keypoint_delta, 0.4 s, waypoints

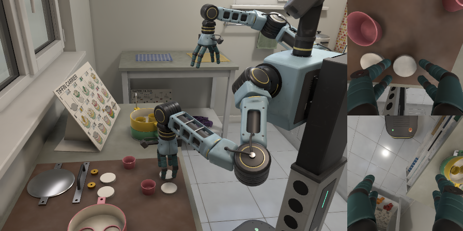R 158 334 1256, 0 100 0, -79 0 -61, 112, tips 19 -66 131, 19 66 131, -19 66 131, -19 -66 131. L -9 596 785, 0 100 0, -20 0 98, 52, tips 19 33 131, 19 -35 131, -19 -34 131, -19 34 131. Base. Camera 636, 1 44 90, 100 -2 0

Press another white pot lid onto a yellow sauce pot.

R500500500 L501518500499501496497501504t500500500i500500500m500500500r500500500 B500500500
